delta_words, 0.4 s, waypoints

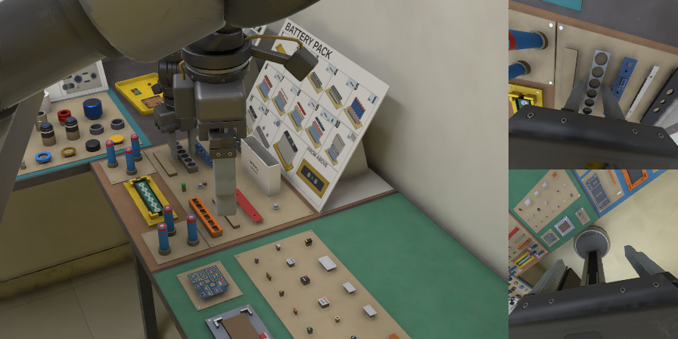R -41 410 616, 0 100 0, 10 0 -99, 110. L -180 843 1355, 0 100 0, 89 0 45, 34. Base. Camera 868, -1 55 83, 100 1 0

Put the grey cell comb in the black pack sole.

R right 0 L right 0 tipaway 0 close 16 B500500500
